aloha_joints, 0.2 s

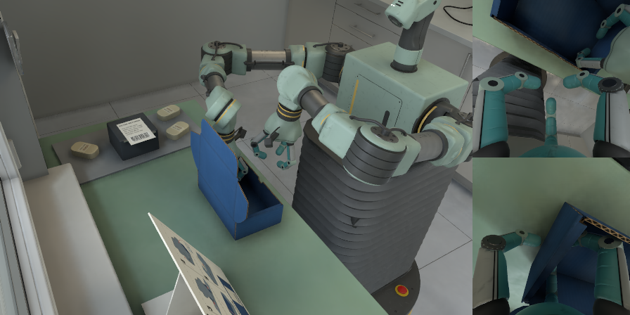R joints 91 35 -90 105 -125 110 132, 484 -149 10, 0 0 -100, 12 99 0, 36, tips 0 -26 133, 23 13 133, -22 14 132. L joints 106 10 -88 113 -111 100 42, 380 -56 111, 9 -11 -99, 84 -52 14, 39, tips 0 29 133, 23 -13 133, -23 -13 132. Torso joints 179. Base. Camera 955 639 839, -43 -65 -63, -85 52 4
[1.856, 0.167, -1.535, 1.973, -1.939, 1.747, 0.725, 0.27, 0.000, 0.029, 0.133, 0.023, -0.013, 0.133, -0.023, -0.013, 0.132, 1.582, 0.603, -1.573, 1.831, -2.184, 1.916, 2.303, 0.26, 0.000, -0.026, 0.133, 0.023, 0.013, 0.133, -0.022, 0.014, 0.132, 0.179, 0.000, 0.000, 0.000]

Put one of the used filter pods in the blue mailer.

[1.856, 0.167, -1.536, 1.973, -1.940, 1.747, 0.725, 0.26, 0.000, 0.027, 0.133, 0.024, -0.013, 0.133, -0.023, -0.014, 0.133, 1.583, 0.604, -1.573, 1.833, -2.184, 1.916, 2.303, 0.26, 0.000, -0.027, 0.132, 0.023, 0.013, 0.133, -0.022, 0.014, 0.132, 0.179, 0.000, 0.000, 0.000]
